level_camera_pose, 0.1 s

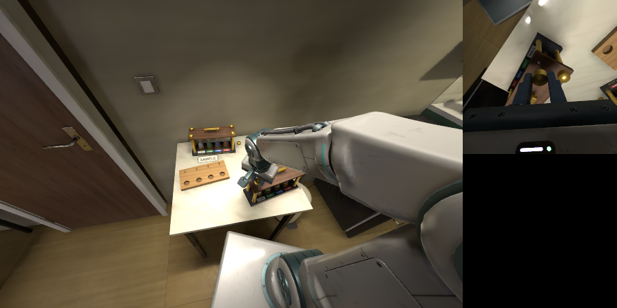R 101 498 316, 10 98 14, -83 1 56, 24. Base. Head 13 48. Camera 693, 0 74 67, 100 0 0
R525625329510598514417501556024 B500500500 E500500

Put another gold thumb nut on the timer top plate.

R525626329510598514417501556019
